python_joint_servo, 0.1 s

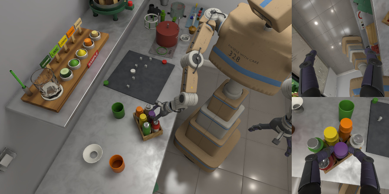R joints 80 -11 -127 35 -77 -16 -66, 530 -261 149, 31 -57 -76, -87 -50 1, 31, tips 0 -23 145, 0 25 146. L joints 139 8 -145 61 -82 62 -147, 455 281 488, 0 0 -100, 0 -100 0, 126, tips 0 75 146, 0 -74 147. Torso joints 649. Base. Camera 1007 155 1260, -40 -39 -83, -69 73 -1
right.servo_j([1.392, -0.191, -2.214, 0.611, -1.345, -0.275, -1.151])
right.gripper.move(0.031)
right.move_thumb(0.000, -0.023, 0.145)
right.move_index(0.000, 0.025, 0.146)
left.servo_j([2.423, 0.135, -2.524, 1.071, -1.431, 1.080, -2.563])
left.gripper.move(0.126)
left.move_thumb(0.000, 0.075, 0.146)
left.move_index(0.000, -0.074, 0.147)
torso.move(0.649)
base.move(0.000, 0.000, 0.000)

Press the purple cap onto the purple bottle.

right.servo_j([1.339, -0.231, -2.247, 0.501, -1.306, -0.252, -1.196])
right.gripper.move(0.016)
right.move_thumb(0.000, 0.002, 0.135)
right.move_index(0.000, -0.011, 0.129)
left.servo_j([2.419, 0.129, -2.533, 1.062, -1.428, 1.088, -2.568])
